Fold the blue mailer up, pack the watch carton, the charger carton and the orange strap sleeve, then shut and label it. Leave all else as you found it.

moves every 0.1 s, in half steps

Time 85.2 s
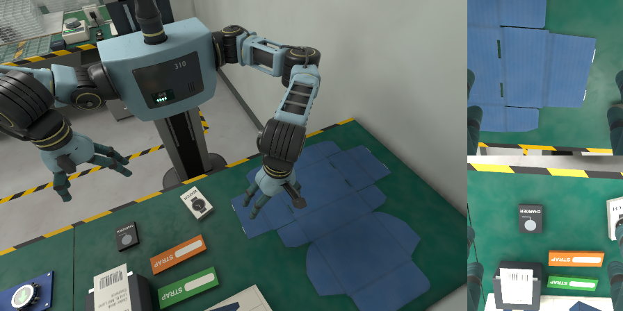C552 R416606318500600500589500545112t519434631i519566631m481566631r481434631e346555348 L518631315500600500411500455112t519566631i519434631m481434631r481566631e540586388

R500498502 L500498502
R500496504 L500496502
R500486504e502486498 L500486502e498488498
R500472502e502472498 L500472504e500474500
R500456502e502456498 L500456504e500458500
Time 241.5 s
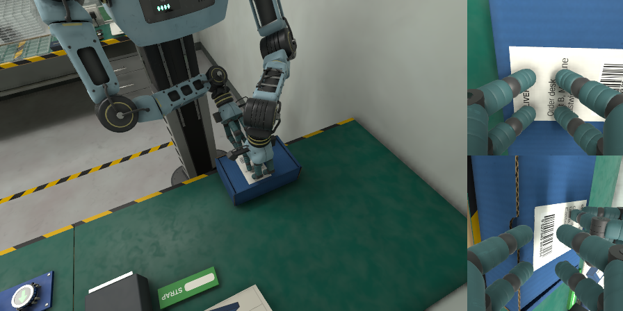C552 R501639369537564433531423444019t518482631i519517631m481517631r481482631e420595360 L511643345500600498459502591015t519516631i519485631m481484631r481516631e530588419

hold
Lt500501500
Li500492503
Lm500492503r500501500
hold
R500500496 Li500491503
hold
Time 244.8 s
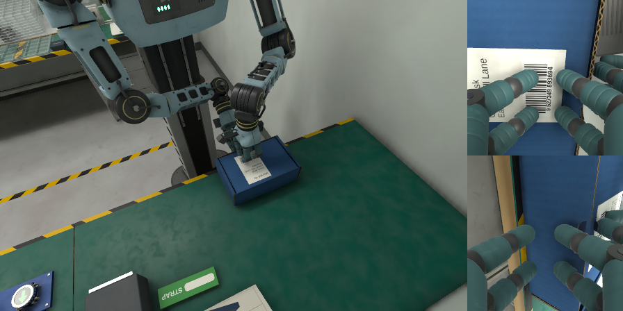C552 R498653376532557425523418448016t518484631i519516631m481515631r481485631e423598372 L504644361500600499459501591014t519517631i519487630m481486630r481517631e532593432

Lm500494502
Li500499501m500494502
Li500498501m500494502
L500498504i500497501m500493502
L502484502
R478482508508500504500t500491500i500509500m500510500r500490500 L514458506498500498500t500511500i500484501m500481501r500511500
R442448518520500508500 L538426512492500496500i500486500m500485500
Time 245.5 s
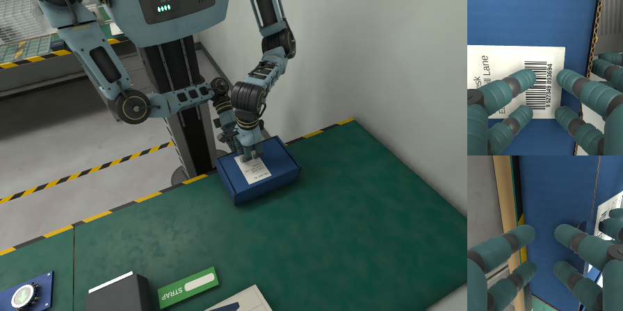C552 R497653376532558425523419447018t518483631i519517631m481516631r481483631e423598371 L505641361500600499459501591019t519518631i519483631m481479632r481518631e533593432

R408416518532500514500e420494446 L566414522488500494500t500509500i500489500m500492499
R388394504538500516500i500504500e404486432 L594424530486502492500i500496500m500500499
R400404492532500516500 L616442534484502492500
R434436490520500510500 L630458538484502492500
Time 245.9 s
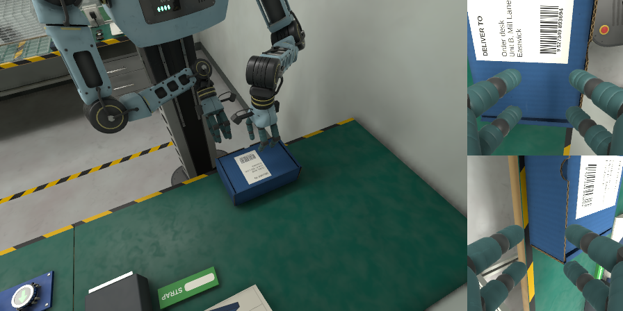C552 R482639378528574438529432432033t518475631i519524631m481525631r481475631e409596362 L518629364503600491459509591039t519527631i519472631m481471631r481527631e542590439

L638470538484500492500
L640478540484500492500
L640484542484500492500
L640488540484502490500
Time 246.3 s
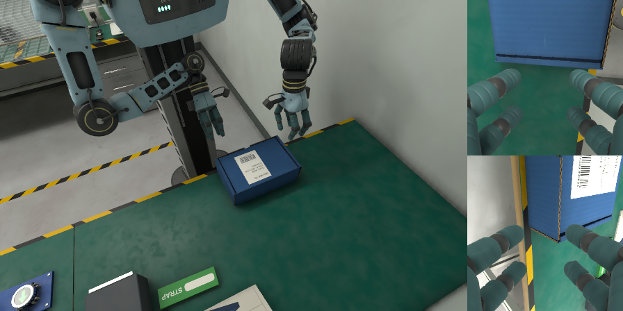C552 R478635377526577441531436430033t518475631i519525631m481525631r481475631e405596360 L540625370507598482460519590039t519527631i519472631m481472631r481528631e553584454

L614490534486502492500
L572492522
L532496510496500496500
hold
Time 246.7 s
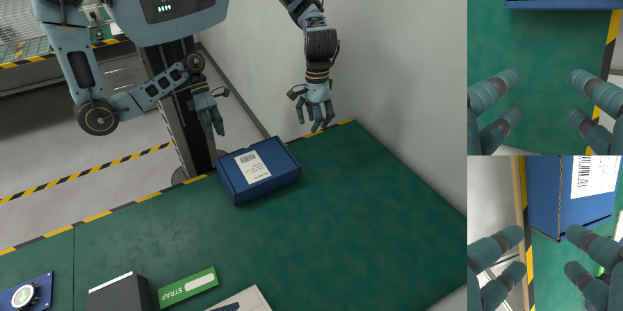C552 R478635377526576441531436430033t518475631i519525631m481525631r481475631e406596360 L555624375509597476462526589039t519527631i519472631m481472631r481528631e557578463

hold
hold
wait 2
L496498500
L494498500
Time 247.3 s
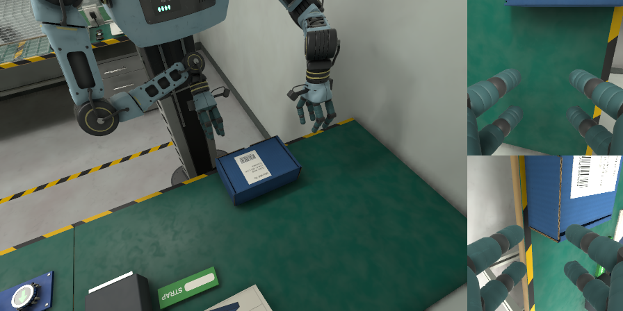C552 R478635377526576441531436430033t518475631i519525631m481525631r481475631e406596360 L556624374510597476462526589039t519527631i519472631m481472631r481528631e557578463

hold
hold
hold
hold
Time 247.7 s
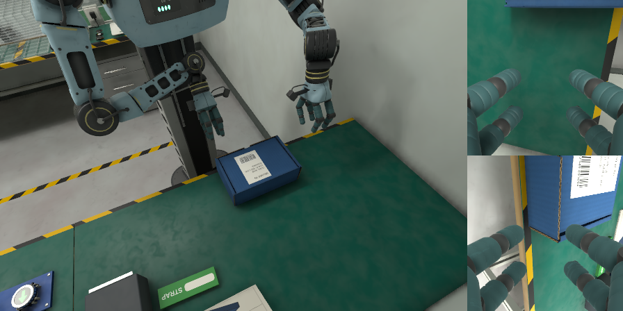C552 R478635377526576441531436430033t518475631i519525631m481525631r481475631e406596360 L555624374510597476462526589039t519527631i519472631m481472631r481528631e557578463

hold
hold
hold
hold
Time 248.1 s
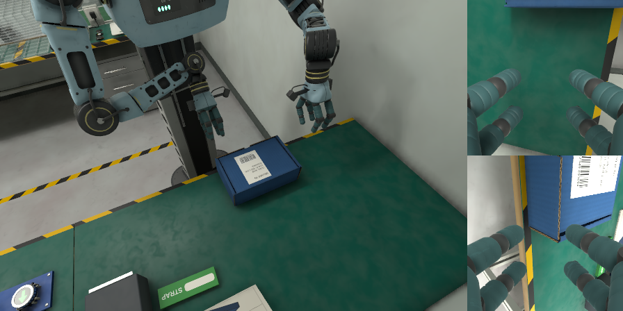C552 R478635377526576441531436430033t518475631i519525631m481525631r481475631e406596360 L555624374510597476462526589039t519527631i519472631m481472631r481528631e557578463

hold
hold
hold
hold
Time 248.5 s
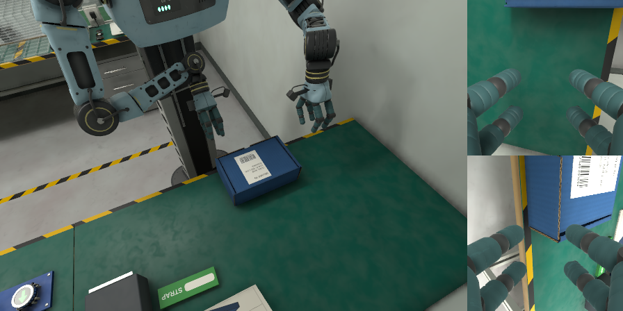C552 R478635377526576441531436430033t518475631i519525631m481525631r481475631e406596360 L555624374510597476462526589039t519527631i519472631m481472631r481528631e557578463

done
